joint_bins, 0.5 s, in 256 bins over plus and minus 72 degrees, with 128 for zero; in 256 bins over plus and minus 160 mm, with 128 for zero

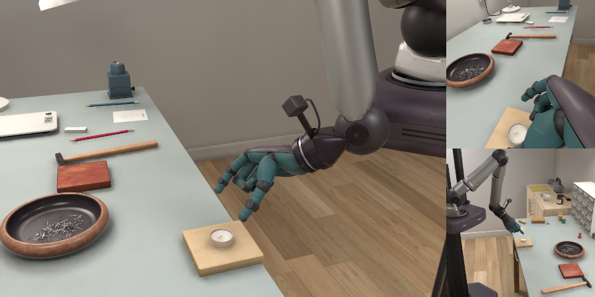R joints -52 53 23 131 67 -71 51, 314 304 106, 43 53 -73, 77 -64 0, 53, tips 15 0 125, 15 93 125, 6 44 74, -10 40 66, -21 39 59. Torso joints 714. Camera 55 882 481, 39 -82 -41, -90 -43 0

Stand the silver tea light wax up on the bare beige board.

126 119 133 134 134 125 129 142 128 128 128 128 128 128 128 128 128 128 128 128 128 128 128 128
